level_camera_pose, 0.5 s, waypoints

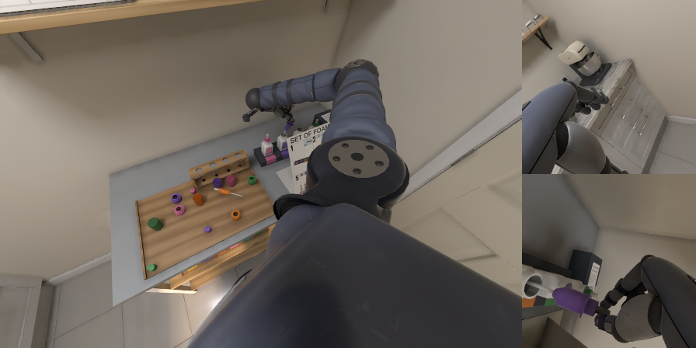R 135 486 642, 77 63 -12, 13 2 99, 0, tips 15 35 125, 16 56 127, 6 44 68, -10 41 61, -22 40 55. L -553 317 -188, -33 94 10, 90 34 -26, 96, tips 15 12 123, 21 -106 124, 4 -106 125, -13 -107 122, -28 -104 102. Base. Head -54 55. Camera 703, 0 82 57, 100 0 0
R534621411577563488513502599000t500500500i500500500m500500500r500500500l500500500 L362579203467594510590534474096t500500500i500500500m500500500r500500500l500500500 B500500500 E500500

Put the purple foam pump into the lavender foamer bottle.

R525624411577563488513503599000t501508498i501493498m500500501r501499501l500499501 L362579203467594509590534473096 B500500499
